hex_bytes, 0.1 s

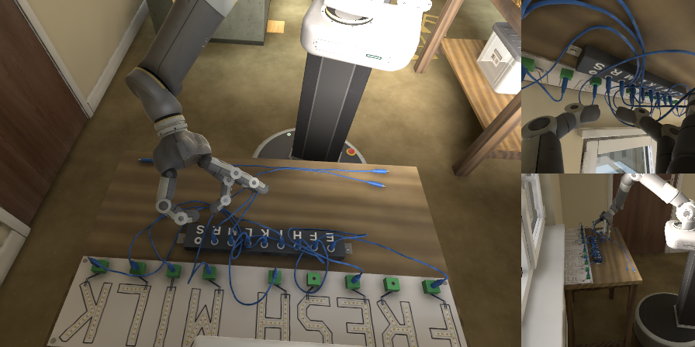R -102 549 281, 35 61 -71, 89 0 45, 23, tips 0 -24 158, 30 124 157, 0 22 160, -30 125 157. Base. Camera 645, 1 82 58, 100 -2 0

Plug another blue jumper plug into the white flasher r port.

79C8907C07BB8237E1D97800800800800800800800800800800800800800800800
